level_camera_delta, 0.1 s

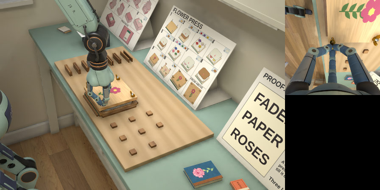R -124 741 966, 4 100 -1, 100 -4 0, 0, tips 0 -8 147, 7 5 147, -6 3 146. Base. Camera 1632, 2 59 81, 100 -3 0

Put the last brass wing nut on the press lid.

R500501501500500500500t500505498i494493496m503499499 B500500500
